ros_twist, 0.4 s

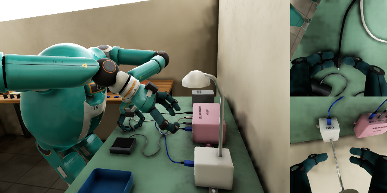R 570 -245 194, 69 31 -65, -23 95 21, 50, tips 0 -34 131, 12 33 132, -12 33 132. L 307 -3 3, 1 -1 -100, 77 64 0, 21, tips 0 19 129, 12 -18 131, -12 -18 131. Base. Camera 664 -723 434, -34 88 -32, 94 33 -9

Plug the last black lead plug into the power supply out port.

right_twist: {linear: {x: 0.000, y: 0.000, z: 0.000}, angular: {x: 0.00, y: 0.00, z: 0.00}}
right_gripper: {position: 0.050}
right_thumb: {thumb_x: 0.000, thumb_y: 0.000, thumb_z: 0.000}
right_index: {index_x: 0.000, index_y: 0.000, index_z: 0.000}
right_middle: {middle_x: 0.000, middle_y: 0.000, middle_z: 0.000}
left_twist: {linear: {x: 0.000, y: 0.001, z: -0.012}, angular: {x: 0.00, y: 0.00, z: 0.00}}
left_gripper: {position: 0.019}
left_thumb: {thumb_x: 0.000, thumb_y: -0.006, thumb_z: 0.000}
left_index: {index_x: 0.000, index_y: 0.007, index_z: -0.001}
left_middle: {middle_x: 0.000, middle_y: 0.008, middle_z: -0.001}
cmd_vel: {linear: {x: 0.000, y: 0.000}, angular: {z: 0.000}}
